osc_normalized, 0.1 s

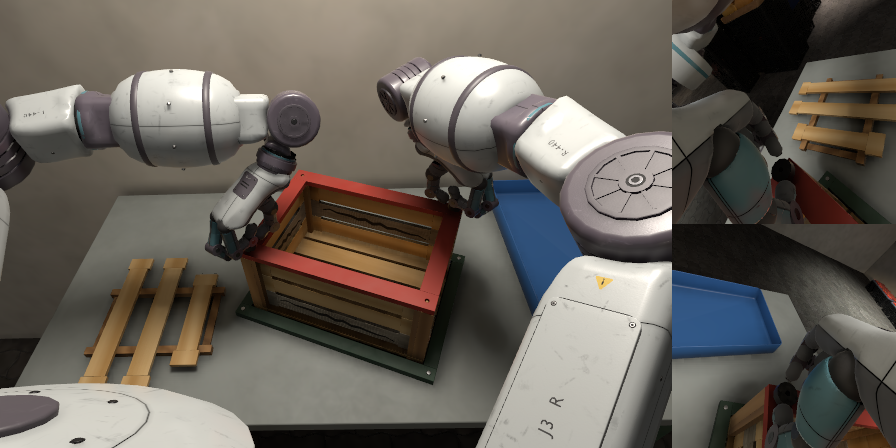R 833 -155 189, -1 0 -100, -33 -94 0, 19, tips 24 30 133, 25 86 135, 9 55 93. L 611 174 192, 0 0 -100, 92 -40 0, 20, tips 25 -30 133, 26 -87 135, 9 -54 93. Base. Camera 191 -175 764, 65 28 -71, 36 -93 -3

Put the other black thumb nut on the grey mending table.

[0.000, -0.002, -0.003, 0.000, 0.000, 0.000, 0.78, 0.000, 0.000, 0.000, 0.003, -0.006, 0.000, 0.000, 0.000, 0.000, 0.000, 0.000, -0.006, 0.000, 0.000, 0.000, 0.78, -0.003, -0.006, 0.000, 0.000, 0.006, 0.000, 0.000, 0.000, 0.000, 0.000, 0.000, 0.000]
